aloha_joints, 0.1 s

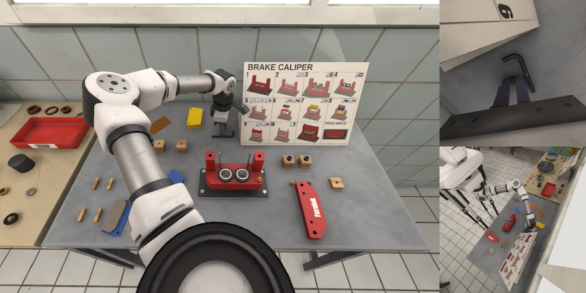R joints -36 103 113 89 76 68 56, 796 -43 16, 0 0 -100, -97 23 0, 14. Torso joints 670. Base. Head -3 52. Camera 245 -4 605, 62 -3 -79, -5 -100 0
[-0.632, 1.797, 1.973, 1.562, 1.323, 1.181, 0.972, 0.13, 0.670, 0.000, 0.000, 0.000, -0.051, 0.906]

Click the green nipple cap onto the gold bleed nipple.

[-0.632, 1.797, 1.973, 1.561, 1.323, 1.181, 0.972, 0.00, 0.670, 0.000, 0.000, 0.000, -0.051, 0.906]
